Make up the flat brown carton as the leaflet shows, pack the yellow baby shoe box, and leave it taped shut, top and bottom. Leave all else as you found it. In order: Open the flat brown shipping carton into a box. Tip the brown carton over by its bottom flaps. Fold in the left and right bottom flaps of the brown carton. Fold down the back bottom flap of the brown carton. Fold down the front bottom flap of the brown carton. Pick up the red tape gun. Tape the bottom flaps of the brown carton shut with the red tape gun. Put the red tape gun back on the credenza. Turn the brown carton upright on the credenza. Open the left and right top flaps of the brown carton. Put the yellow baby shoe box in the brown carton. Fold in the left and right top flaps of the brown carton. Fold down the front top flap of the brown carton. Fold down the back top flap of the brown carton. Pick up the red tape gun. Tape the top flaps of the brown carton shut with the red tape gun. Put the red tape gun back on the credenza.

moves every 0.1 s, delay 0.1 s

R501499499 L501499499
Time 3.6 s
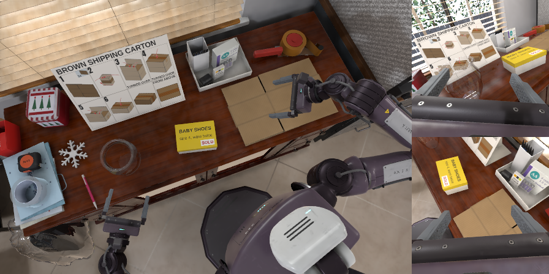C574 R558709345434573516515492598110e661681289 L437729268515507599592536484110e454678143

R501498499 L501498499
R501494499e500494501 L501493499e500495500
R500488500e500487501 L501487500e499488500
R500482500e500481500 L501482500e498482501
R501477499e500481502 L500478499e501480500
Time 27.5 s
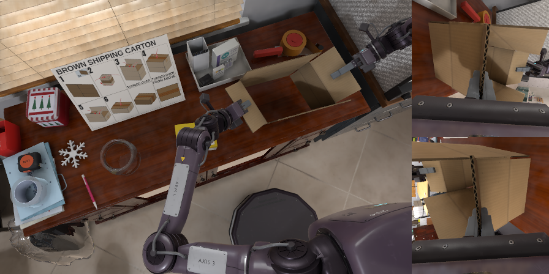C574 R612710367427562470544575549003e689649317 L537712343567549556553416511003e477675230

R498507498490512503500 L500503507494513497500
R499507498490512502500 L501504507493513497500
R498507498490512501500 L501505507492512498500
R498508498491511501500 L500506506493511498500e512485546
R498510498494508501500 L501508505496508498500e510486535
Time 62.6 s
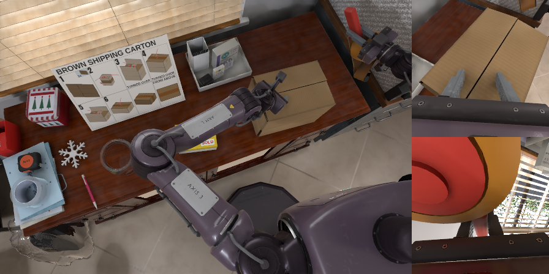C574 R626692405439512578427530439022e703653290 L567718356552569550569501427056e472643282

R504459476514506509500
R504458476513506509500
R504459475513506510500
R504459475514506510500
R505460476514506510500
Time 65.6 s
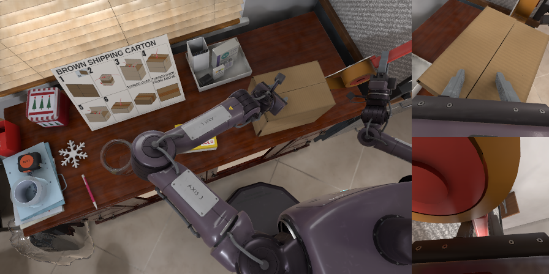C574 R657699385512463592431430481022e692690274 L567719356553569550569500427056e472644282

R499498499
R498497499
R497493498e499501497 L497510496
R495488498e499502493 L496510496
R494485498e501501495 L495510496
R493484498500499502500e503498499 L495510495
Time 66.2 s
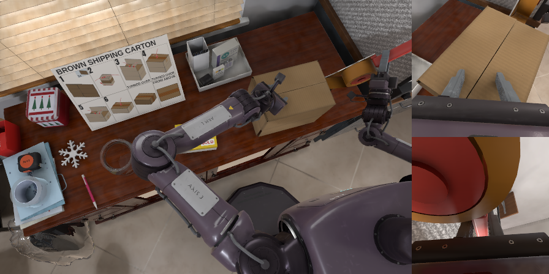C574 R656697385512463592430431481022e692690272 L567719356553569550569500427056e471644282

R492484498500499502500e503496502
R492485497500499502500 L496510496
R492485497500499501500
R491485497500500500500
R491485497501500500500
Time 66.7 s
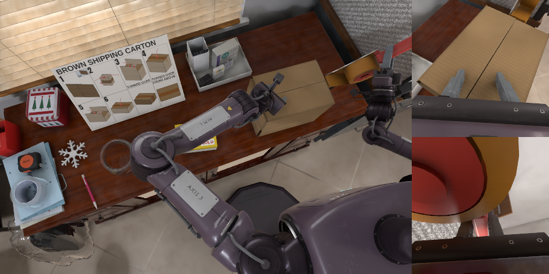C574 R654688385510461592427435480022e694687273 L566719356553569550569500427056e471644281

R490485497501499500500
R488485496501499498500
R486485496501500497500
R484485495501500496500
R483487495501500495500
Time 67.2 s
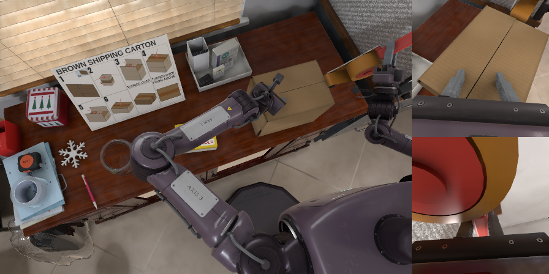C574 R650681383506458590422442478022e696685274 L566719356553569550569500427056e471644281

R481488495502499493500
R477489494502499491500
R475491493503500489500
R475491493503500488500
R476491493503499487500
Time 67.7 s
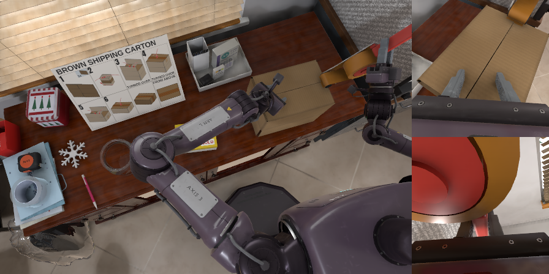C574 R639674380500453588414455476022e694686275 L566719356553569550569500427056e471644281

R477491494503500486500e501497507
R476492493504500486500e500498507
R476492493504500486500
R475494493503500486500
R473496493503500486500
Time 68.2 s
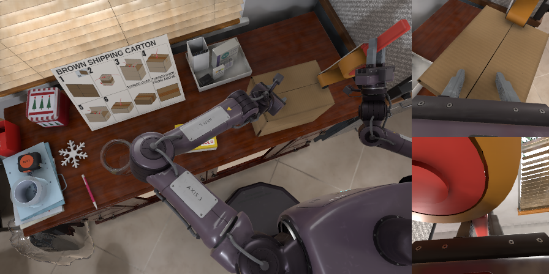C574 R625668376488449585406479474022e694686279 L566719356553569550569500427056e471644281

R471498492503499486500
R470500492504499486500
R469502492504500485500
R468504492503500485500
R469506492503500486500
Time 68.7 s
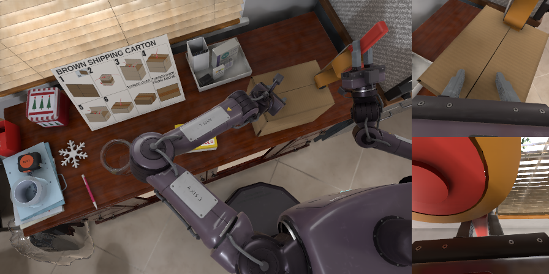C574 R612665373477447582404501473022e691688280 L566719356553569550569500427056e471644281

R469506492502500486500
R469507492502499487500
R470506492502499488500e494504507
R470507492501500489500e491507507
R470507492501500492500e487512505
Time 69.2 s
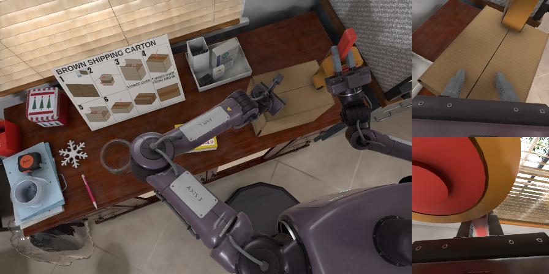C574 R595664368463450578407527474022e688691284 L566719356553569550569500427056e471644281

R471507491501499493500
R472508492501499493500 L498507496
R477508494501500494500 L492492493
R483507495501500496500 L484472490
R485508494501500496500 L480456490501499500500
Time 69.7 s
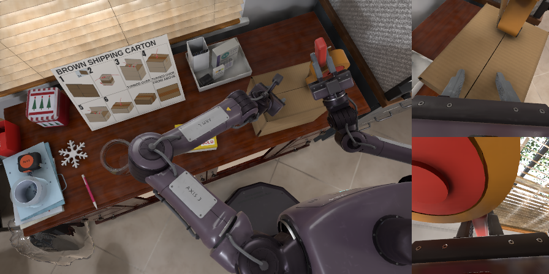C574 R581666364456453576413543476022e681696286 L564718354552570549569500427056e470643280

R486508494501500496500 L478455487502498499500
R486509494500500495500 L475456487503496497500
R485510495500500495500 L473458488504495496500e480488462
R485511495500500495500 L472460488505495496500
R485511495500499495500 L472460488505495496500
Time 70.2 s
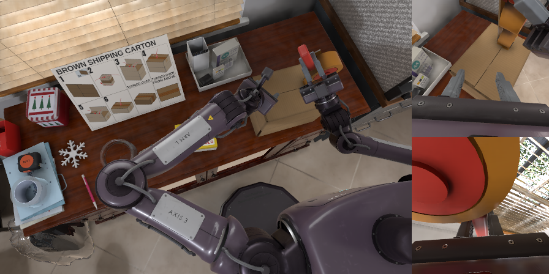C574 R572669362450456575419555478022e679698288 L551694349551566555573501432056e459634262

R485511495500499495500 L472460488505495496500
R485511495501500496500 L474460488505495496484
R481511494501500495500 L481460492505495496500
R476513493501500494500 L490460496505495496500
R470515492501500493500 L502460502505494496500
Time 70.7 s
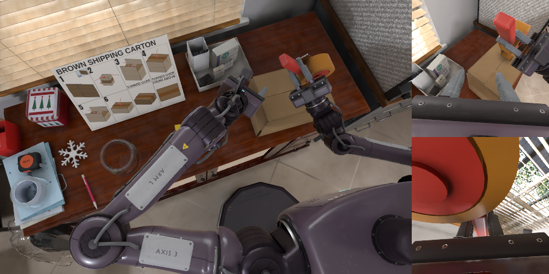C574 R563673359443461573428567480022e675700290 L536672342550555567579501439056e452634240

R463517489501500492500e472514506 L512461507506494496500e503487508
R459517488501500492500 L522465511506494496500e507481520
R457518487501500492500 L529471513504495496500
R458517487501500493500 L535482514502496498500
R461516488501500494500 L538492513501497500500
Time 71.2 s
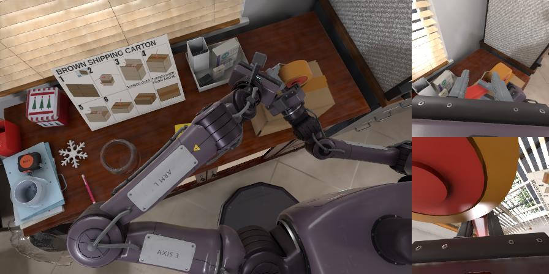C574 R542681354437470571444581485022e660707293 L544652347546545577586500448040e455626245

R465515489501500495500 L541504513498498501500
R467514489501499496500 L544513513496498502500
R468513490500500496500 L544518512496499502500e534484545
R469513490500500496500 L543521511495499503500
R472511490500500497500 L538524509495499503500
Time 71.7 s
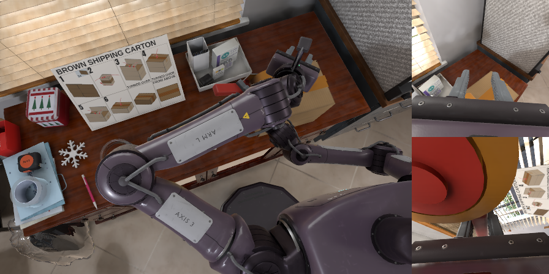C574 R522688348432477570458590489022e643711293 L566656355542549576588500452040e469616271

R476510491500500498500 L532529508495499503500
R481508493500500499500 L524535506495499503500
R486506495499500500500 L518540504494499503500
R490505496499500501500 L512545502494500503500
R493504497 L508548501494500503500e515516516
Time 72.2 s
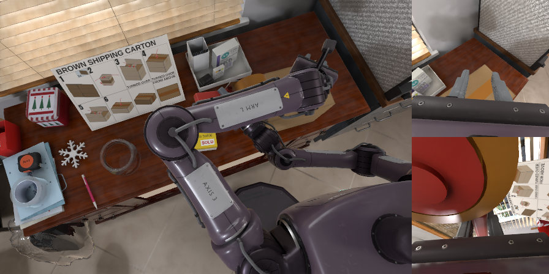C574 R509692345430483569467594491022e632712292 L582674360537560571589500454040e486617288

R495503497499500502500 L505550500494499503500e516516515
R496503497499500502500 L505550500494499504500
R496503498499500502500 L505550500494499504500
R495503498499500502500 L506549500494499503500
R496502498 L505544499495500502500
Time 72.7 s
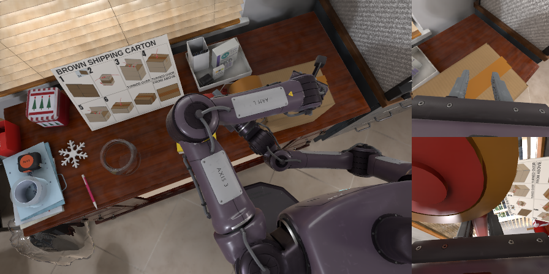C574 R506694344430484569470595491022e629712292 L586702361532570564589500455040e495627297

R497501498499500503500 L503536499497500502500
R499501498 L501527499
L500520499
L500510499
L500509498
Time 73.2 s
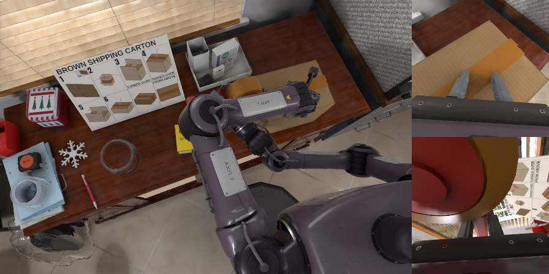C574 R504694343429484569471595492022e628712291 L587719361530573561590500455040e500637300

hold
hold
R497502502
R493504501498501504500
R492505500498501504500
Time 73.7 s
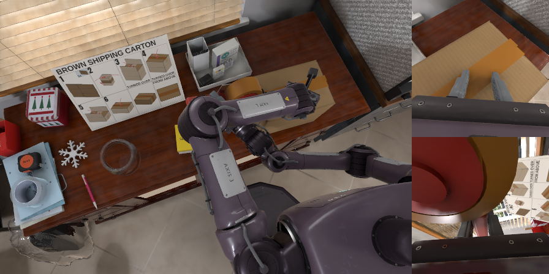C574 R503695343430485569472596492022e626712291 L587719361530573561590500455040e499637300

R494506499499501504500
R494505499499501504500e490500498
R495507500
R500508500499500502500
R503507500501500499500
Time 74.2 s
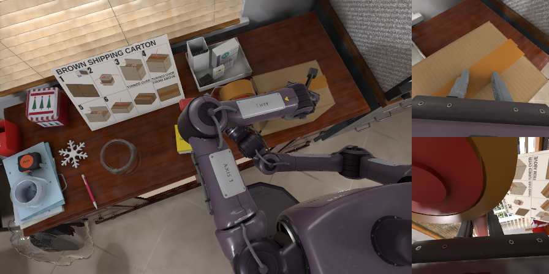C574 R498698342431484571469595491021e621712290 L587719361531573561590500455040e499637300

R503505500
R504505501501500497500
R506505502
R508505503
hold
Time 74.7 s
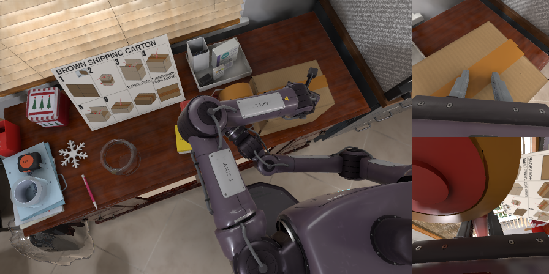C574 R499701342430484570469595491022e622712289 L587719362531573561590500455040e499637300

R507502503
R506501503
hold
R505501503
R506505503
R506510503
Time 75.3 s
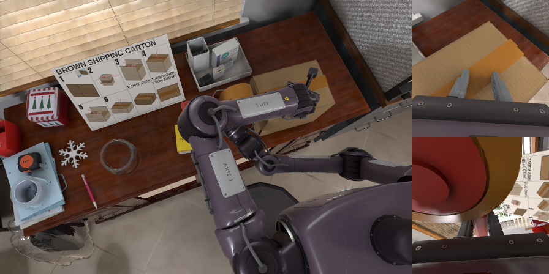C574 R499702342431483570468594491022e623713289 L587719362531573562590500455040e500637300

R506513503
R506512503
R507512503
R508509503501501497500
R513496505499501502500
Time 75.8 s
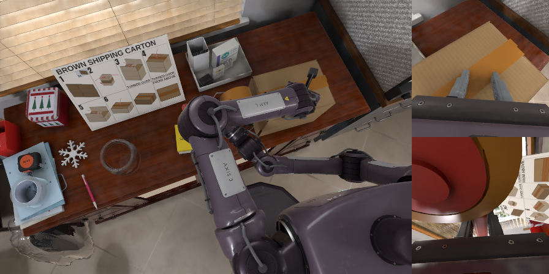C574 R500708342431483570467594490022e623713287 L587719362531572562590500455040e500637300

R518482507498501508500
R520475507497501511500
R521474507497501512500
R522475507497501513500
R523476507497501513500
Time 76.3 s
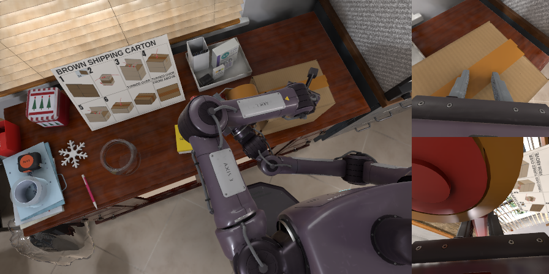C574 R507699344436473572448584484022e626714285 L587719362531573562590500456040e500637300

R523477506497500513500
R519480505498500511500e507500502 L499506497
R495494499501500500500e493498504 L499494497e501492500
R468508492504500487500e478496505 L499479498e499484498
R456514486505500482500e471494504 L499465499
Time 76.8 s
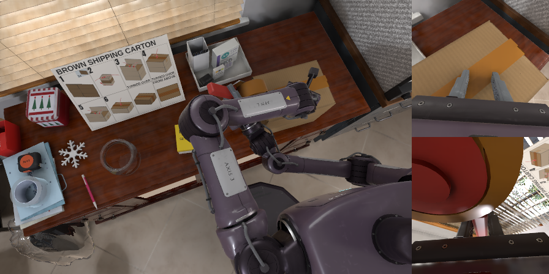C574 R512691347441466573434573481022e625714285 L587717361530574560589500455040e499634300

R458514485505500482500e471493503 L498461497
R469510488504500484500e479494504 L498459496502500499500
R480505493504500486500e487495506 L498455498505501498500
R490501496504500487500e495496508 L497452498506501497500
R496498498503500488500e501496509 L496449498507501496500
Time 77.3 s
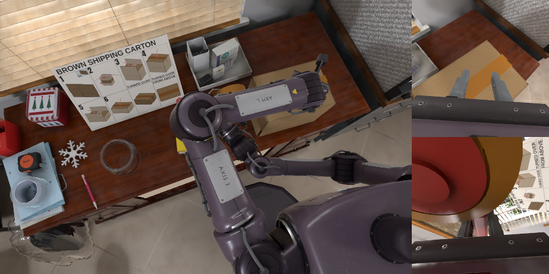C574 R495697341434477572456589488022e615712286 L586697361532571563589500455040e496625296

R497497498503499488500 L495448498508501496500
R498497498503500489500 L494448497508501496500
R503496500503500490500 L491451496507501496500
R510495502503500491500 L486456494506501496500
R523494505 L478464492506501497500
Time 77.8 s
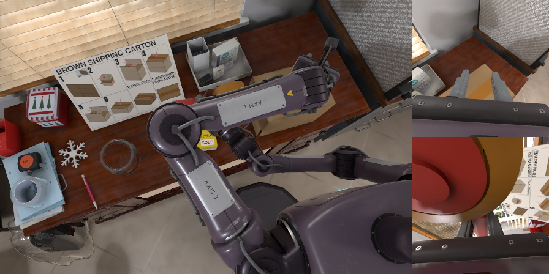C574 R493696341430487570475597493022e617711290 L581669360538559571588500453040e485616287

R535493509 L471472490505501498500e469499470
R544492511500500500500 L465477488504501498500e467503465
R548491512500500501500 L462481486504500498500e466509462
R549490512500500503500 L463486486503500499500e469513463
R549490513500500503500 L465491488502501499500e474514464
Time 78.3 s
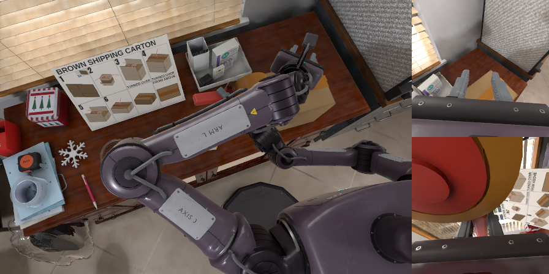C574 R515693347430488570477597493022e641711295 L562653353542549576588500452040e465617264

R549489513500500503500 L469497490501502499500
R550488513500500503500 L472503490500502500500
R549488513499500504500e546481502 L476510491499503501500
R548487513499500504500e544477502 L479515492498503502500
R548486513500500504500e543475499 L481518492498503502500
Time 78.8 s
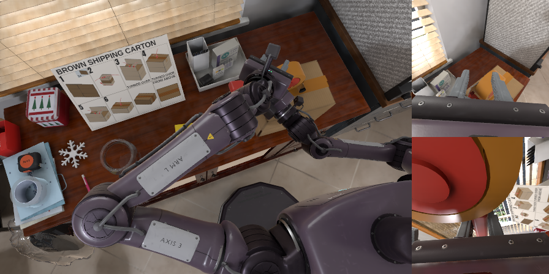C574 R540687354431485571470595491022e662704296 L546653348545549575586500449040e456624250

R549486512500500504500e542472497 L482520492498504501500
R549486512499500504500e540468496 L482521493497504501500
R548486513499500504500e538465495 L481520493497503502500
R548485513500500504500e534462495 L481521492497503502500
R545486511500501504500e529463494 L482519493498503502500
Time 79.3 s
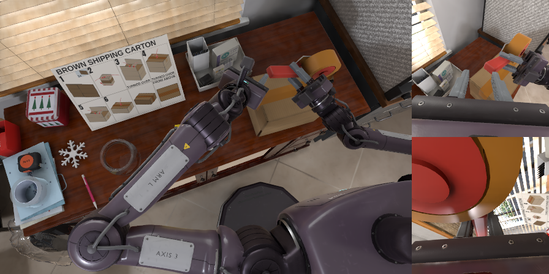C574 R569680362432480571460591488022e690683292 L534666344548554569582500443040e452633238

R527491506e516477496 L489511495499502501500
R508497501500500500500e503493500
R500499500 L500500499
hold
hold
